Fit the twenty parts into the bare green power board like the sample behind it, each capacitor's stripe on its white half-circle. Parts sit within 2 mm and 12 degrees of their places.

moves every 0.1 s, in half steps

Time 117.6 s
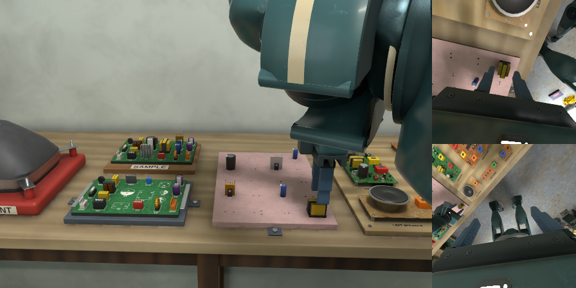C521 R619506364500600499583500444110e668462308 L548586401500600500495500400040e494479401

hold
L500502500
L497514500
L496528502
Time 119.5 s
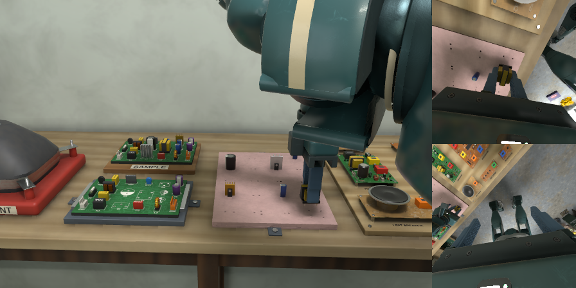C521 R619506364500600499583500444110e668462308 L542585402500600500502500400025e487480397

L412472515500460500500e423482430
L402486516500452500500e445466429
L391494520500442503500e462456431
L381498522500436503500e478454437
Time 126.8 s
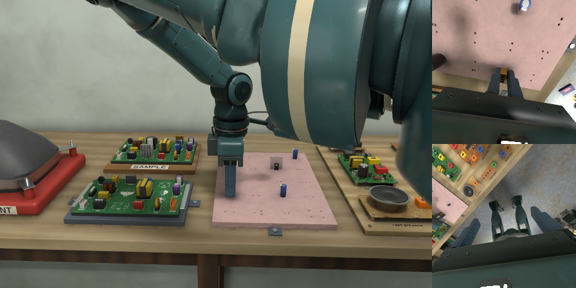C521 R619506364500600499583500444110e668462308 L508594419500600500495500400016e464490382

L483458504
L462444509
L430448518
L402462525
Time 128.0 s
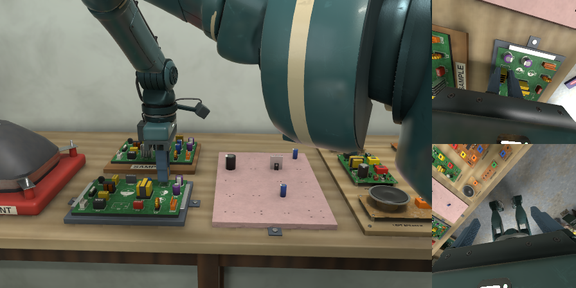C521 R619506364500600499583500444110e668462308 L473590428500600500494500400016e461485374

hold
L501500499
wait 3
L500502500
L501506501
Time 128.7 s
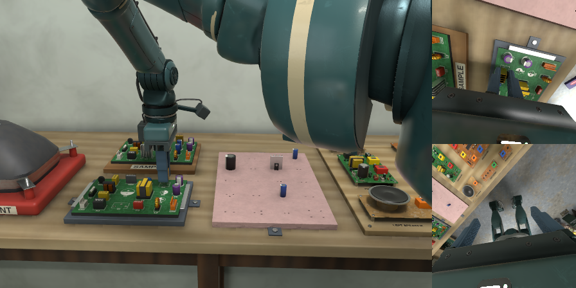C521 R619506364500600499583500444110e668462308 L473591428500600500494500400016e461485374

L501508501
L500508500
L500506500
L500506500
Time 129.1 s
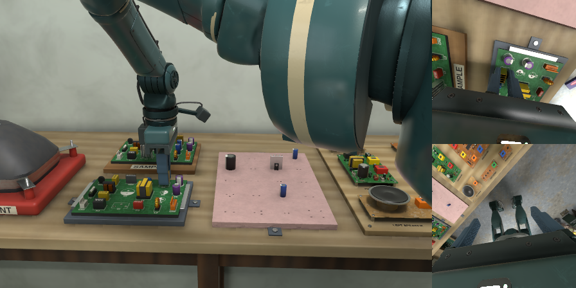C521 R619506364500600499583500444110e668462308 L474592428500600500494500400016e461486374

L500506500
L500506500
L500504500
hold
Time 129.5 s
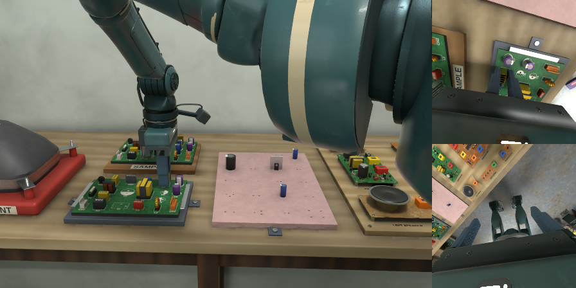C521 R619506364500600499583500444110e668462308 L474593428500600500494500400016e461486375

hold
L500502500500500500510
L500502500500500500508
hold
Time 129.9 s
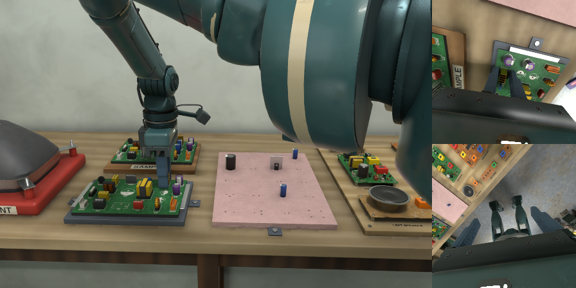C521 R619506364500600499583500444110e668462308 L474593428500600500494500400024e461487375

hold
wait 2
L500486500e506486500
L500468500
L501438499
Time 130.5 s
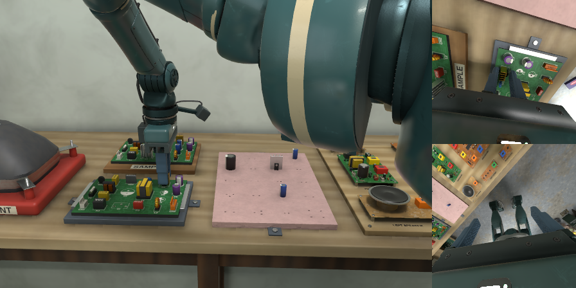C521 R619506364500600499583500444110e668462308 L473590428500600500494500400024e462484374

L513420498
L553440492
L597474485
L618496480e518492525
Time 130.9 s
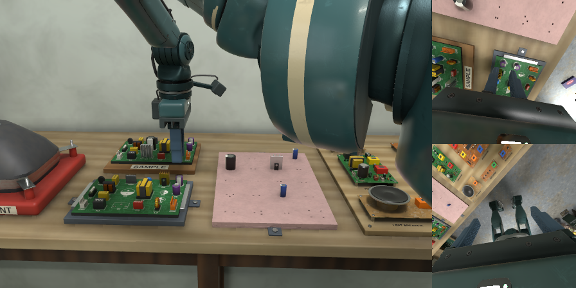C521 R619506364500600499583500444110e668462308 L485578426500600500494500400024e463477371

L621500480e519500533
L621500480
L618502480
L612504480
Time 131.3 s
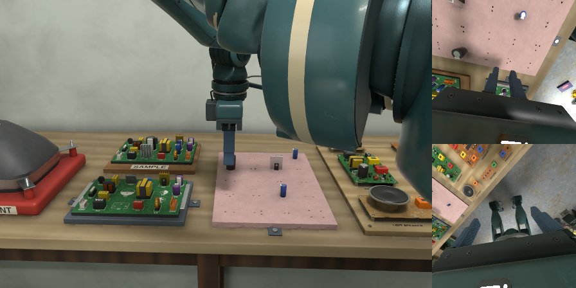C521 R619506364500600499583500444110e668462308 L510578422499600500494500400024e467479379

L608508482e514554550
L591516485e512566549
L570524491e525542547
L555530496e543502544
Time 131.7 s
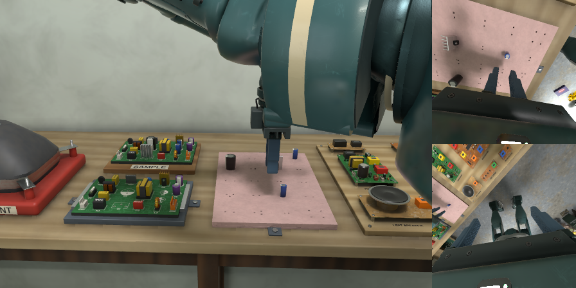C521 R619505364500600499583500444110e668462308 L530582418499600500495500400024e471490390

L539532495
L522530496
L508518500
hold
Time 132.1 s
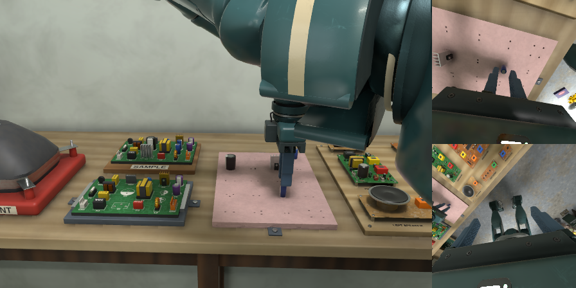C521 R619506364500600499583500444110e668462308 L535587417499600500495500400024e478489396

hold
hold
hold
L497512500
L497524500
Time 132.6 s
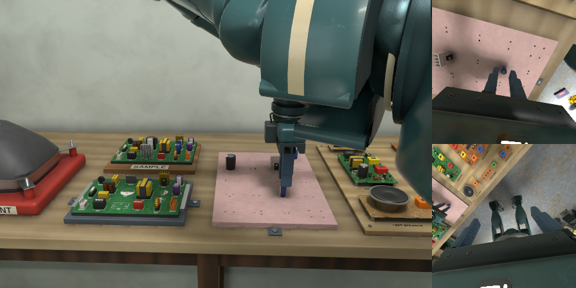C521 R619506364500600499583500444110e668462308 L535588418500600500495500400024e478489396

L497530500
L500528500500502500500
L500518500
L500506500500500500486
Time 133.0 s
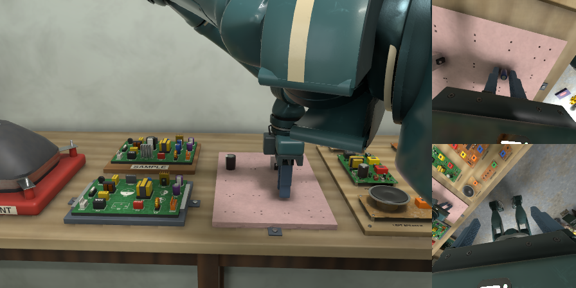C521 R619506364500600499583500444110e668462308 L535594417500600500494500400024e480491398

hold
L500500500
hold
hold
hold
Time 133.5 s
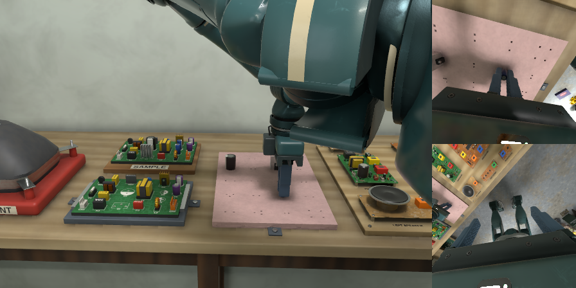C521 R619506364500600499583500444110e668462308 L535594418500600500494500400012e480491398

L500490500500500500497
L497476500
L483458498
L469446496
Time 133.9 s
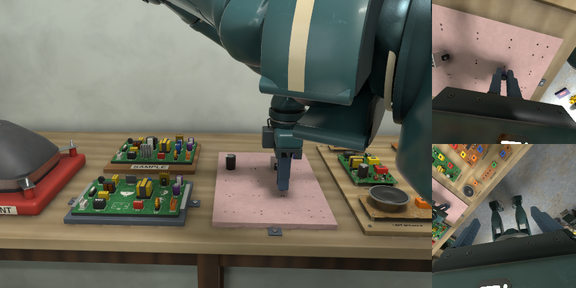C521 R619506364500600499583500444110e668462308 L533589418500600500494500400012e476490395

L456452495e451492450
L447466493e474458455
L442474493e491436457
L436478493e495436455
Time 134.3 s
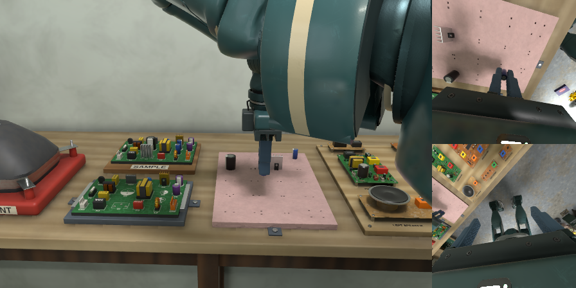C521 R619506364500600499583500444110e668462308 L523581416500600500494500400012e469484384

L415484493e492438447
L390492490e490442437
L376498488e490454437
L375500487
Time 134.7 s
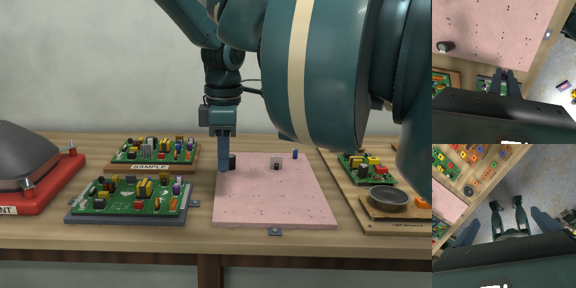C521 R619506364500600499583500444110e668462308 L501578414500600500494500400012e467472371

L375502487
L378506487
L409528491
L446550494
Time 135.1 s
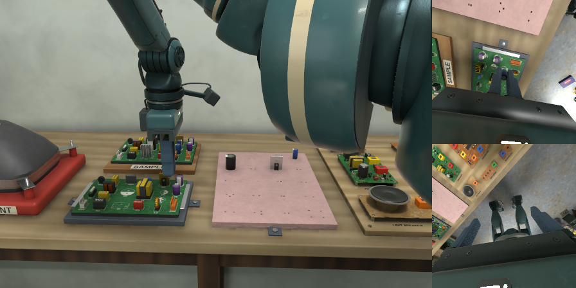C521 R619505364500600499583500444110e668462308 L477581412500600500494500400012e463471362

L476554497
L491542498
L499524499
hold
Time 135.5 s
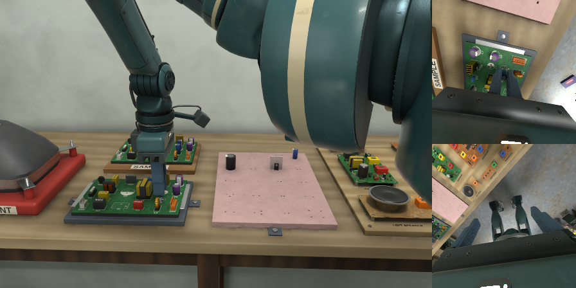C521 R619506364500600499583500444110e668462308 L474590411500600499494499400012e461476366

hold
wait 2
L501502501
L501504501
L501506501
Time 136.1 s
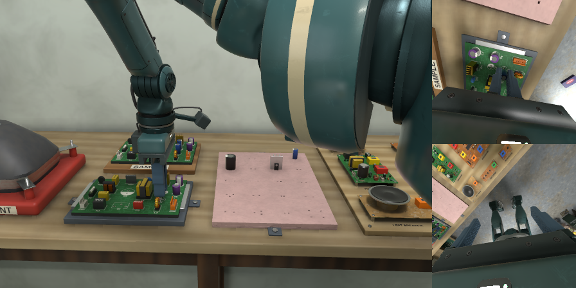C521 R619506364500600499583500444110e668462308 L474590412500600499494499400012e461476367

L500508500
L500508500
L501506499
L501506499
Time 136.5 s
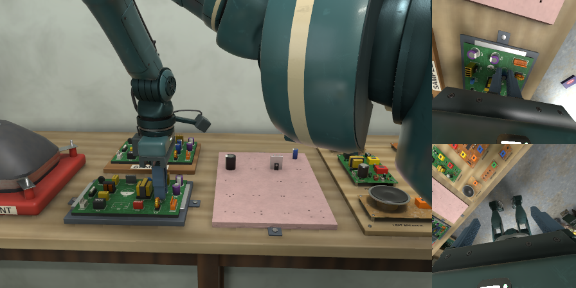C521 R619506364500600499583500444110e668462308 L474592412500600500494500400012e461477367

L500506500
hold
L500502500
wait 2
L500502500500500500508
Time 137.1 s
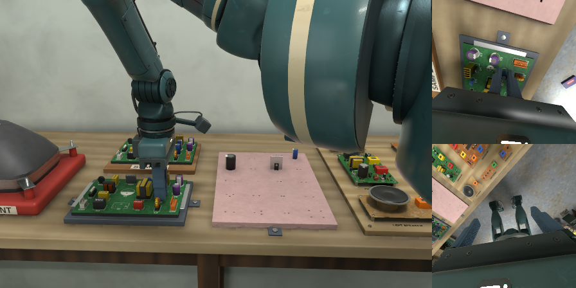C521 R619506364500600499583500444110e668462308 L474592412500600500494500400012e461477368

hold
hold
hold
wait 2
L500486500
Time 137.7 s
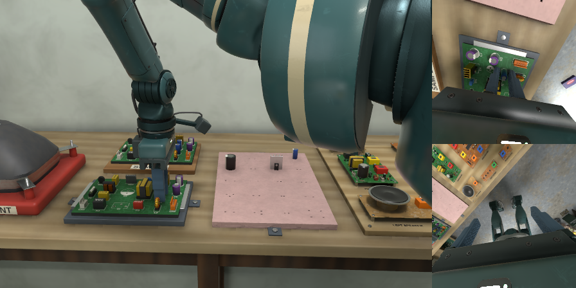C521 R619506364500600499583500444110e668462308 L474592411500600500494500400020e461478368

L500466500
L504436501e510460471
L513416509500500500505e512454465
L548438533e511480499
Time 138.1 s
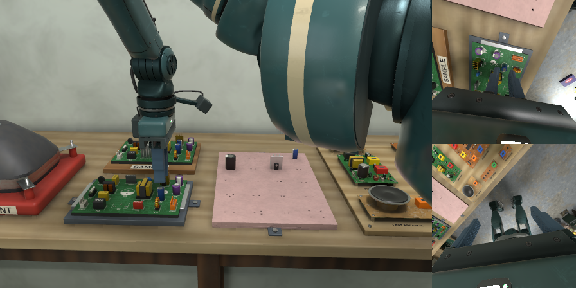C521 R619505364500600499583500444110e668462308 L475580412500600500494500400020e463470362

L587474559e509516543
L604498572e508544569
L606502574e508556572
L600500568
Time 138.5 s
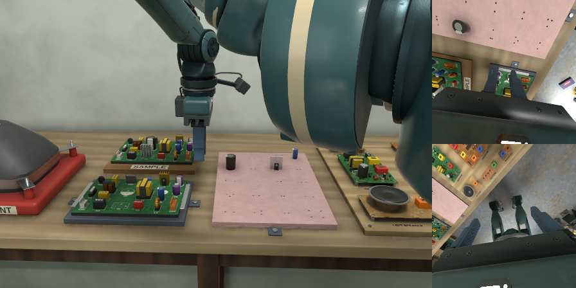C521 R619506364500600499583500444110e668462308 L495577426499600499494499400025e465477374

L597500566e495598560
L576500553e487620545
L549498536501502499500e486624525
Re499500501 L532496524e489648509
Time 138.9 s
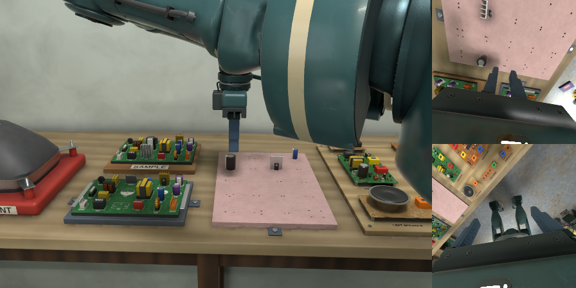C521 R619506364500600499583500444110e668462308 L511577437499600499494499400025e463501384

L522498520503500500500e503664503
L522502520e525642509
L529500521500498500500e535582521
L532500521e535548524
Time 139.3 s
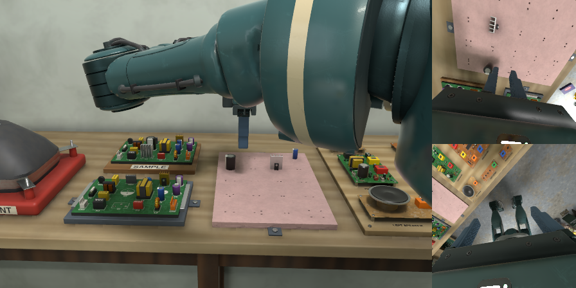C521 R619506364500600499583500444110e668462308 L517577442500600500494500400025e467529386

L538500526
L562502542
L585502558e594540560
L598504567e607522564
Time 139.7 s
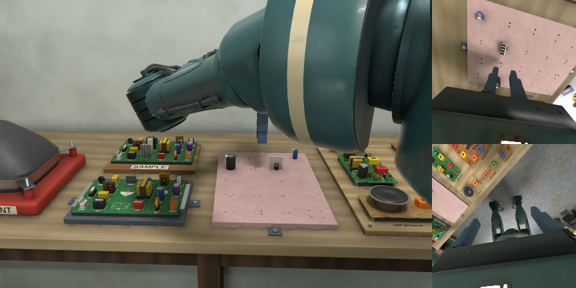C521 R619506364500600499583500444110e668462308 L530577451500600499494499400025e482539396

L600510571
L590526562
L571542550
L543546533
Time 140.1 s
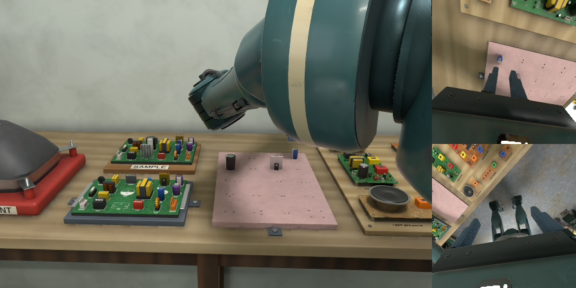C521 R619506364500600499583500444110e668462308 L549582464499600499494499400025e504542406

L521538516
L504524504
L499510501
hold
